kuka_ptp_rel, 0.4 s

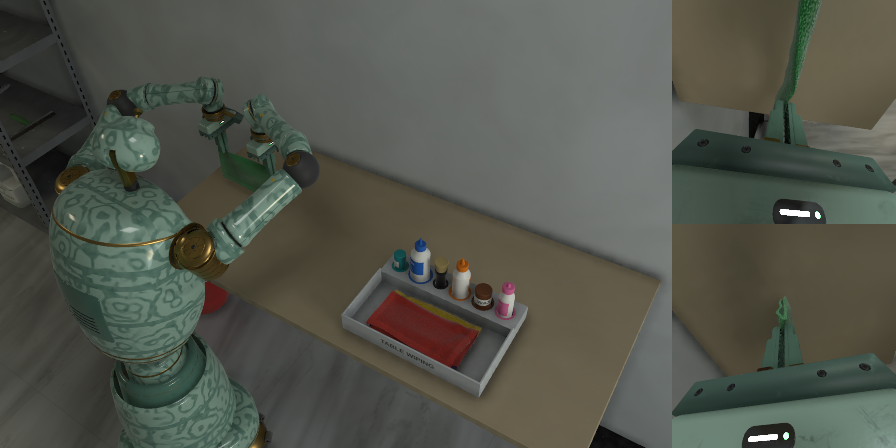R joints 130 25 -101 94 -102 107 -55, 528 -92 180, 1 0 -100, -100 3 -1, 4. L joints 119 27 -86 94 145 -124 19, 534 108 179, 1 1 -100, -100 4 -1, 4. Torso joints 190. Base. Camera -509 -1196 1379, 55 46 -70, 58 -81 -8

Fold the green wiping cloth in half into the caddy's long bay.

R: PTP_REL {A1 3.02, A2 2.82, A3 3.16, A4 9.13, A5 1.96, A6 1.97, A7 5.36}
R: GRIP(0.0)
L: PTP_REL {A1 5.64, A2 3.05, A3 -1.22, A4 9.75, A5 5.78, A6 1.80, A7 6.81}
L: GRIP(0.0)
